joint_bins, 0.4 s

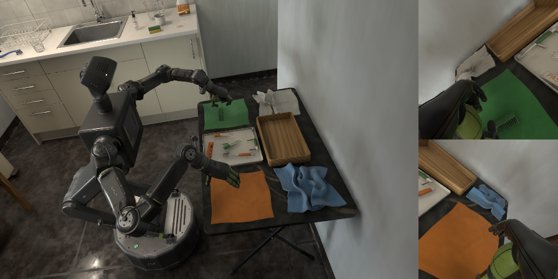R joints 65 61 -47 115 -120 87 -136, 495 -286 125, 0 0 -100, 100 0 0, 96, tips 15 -12 123, 21 106 124, 4 106 125, -13 107 122, -28 104 102. L joints 65 63 -58 112 56 -78 47, 509 292 74, -1 0 -100, -100 -4 1, 24, tips 17 -20 107, 17 -74 109, 6 -44 75, -10 -40 66, -22 -39 59. Torso joints 254. Base. Camera 576 -1039 1029, -10 74 -66, 99 0 -15

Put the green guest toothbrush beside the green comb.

128 128 128 128 128 128 128 255 128 128 128 128 128 128 128 128 128 128 128 128 128 128 128 128 128 128 128 128 128 128 255 128 153 138 134 106 136 128 83 166 128 128 128 128 128 128 128 128 128 128
